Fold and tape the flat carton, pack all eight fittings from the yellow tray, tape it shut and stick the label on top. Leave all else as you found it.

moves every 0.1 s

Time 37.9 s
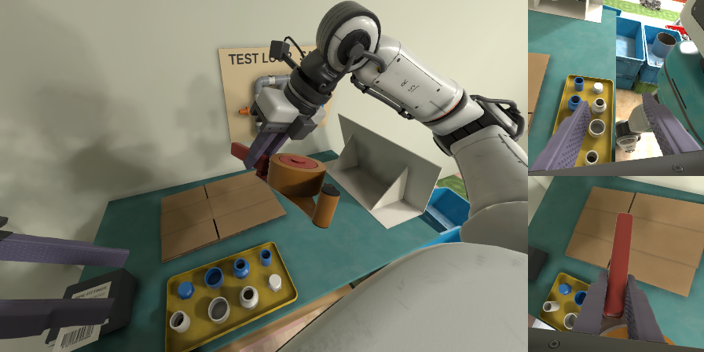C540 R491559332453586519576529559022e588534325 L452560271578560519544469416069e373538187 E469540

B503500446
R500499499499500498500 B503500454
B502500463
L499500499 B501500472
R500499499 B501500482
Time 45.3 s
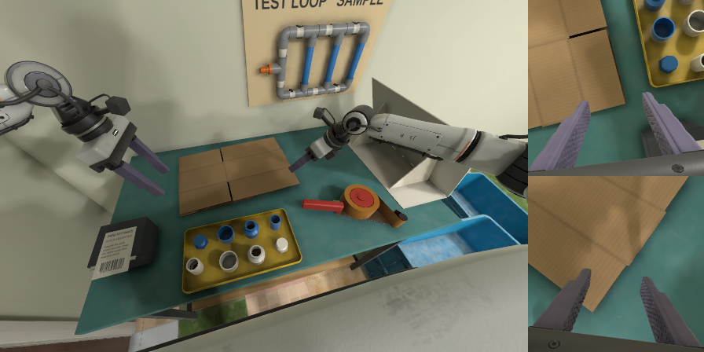C550 R527620366459588524571514569066e610550297 L428595325528596503520497402069e377535254 E486550

R485501527494516498500 L474534534501497512500
R485499526494516498500 L476534534500496511500e519503523
R485496525494516498500e469496522 L477534534499496510500
R486496524493516498500 L478534535499495509500
R486495524493516497500 L478535534500495509500
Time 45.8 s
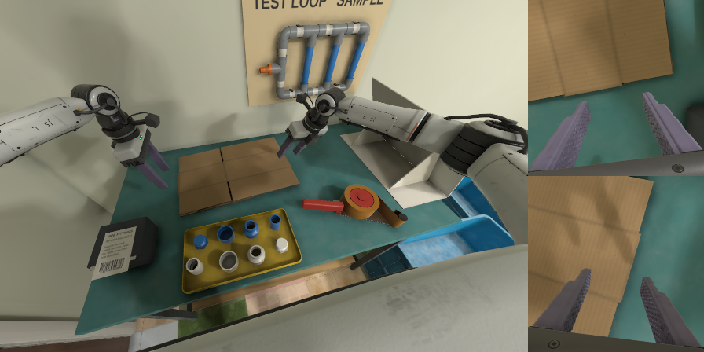C550 R519619380470593523589519542066e593550309 L415614343510600501528499404069e389538268 E486550

R486497521494515497500 L480533531500495508500
R491497513497509499500 L488519520500497505500
R498499505499503500500 L496507507
hold
L500500501
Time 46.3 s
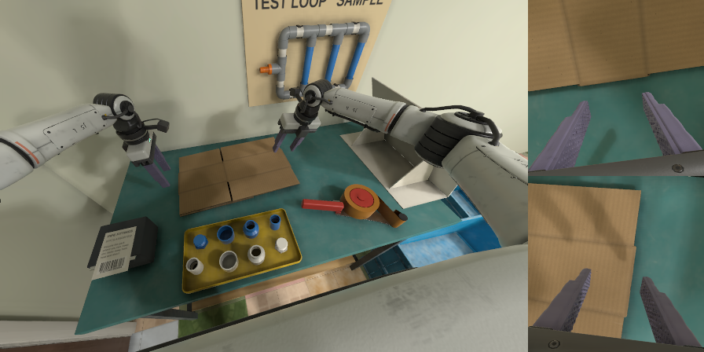C550 R516618385474594522593519531066e582549314 L410621350503600501531500405069e399542275 E486550

hold
hold
hold
hold
R498516499 L501516500
R496531498 L503530501
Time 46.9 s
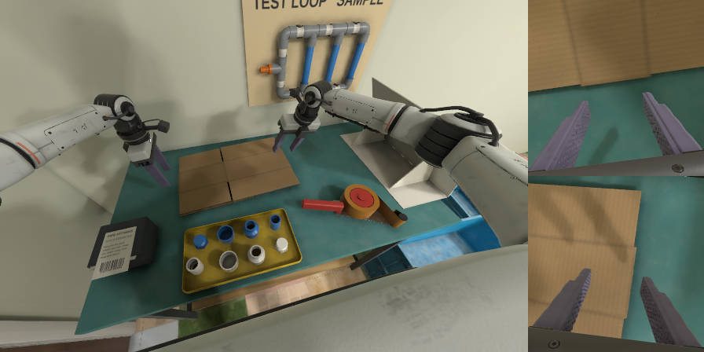C550 R516620385474594522593519531066e582550313 L410623350503600502531500405069e400543276 E486550

R491529496 L507530502
R488515496500500501500 L509519503
R489497496499500503500 L508509502
R492483497498500505500 L505503502
R491470497498500509500 L507500502
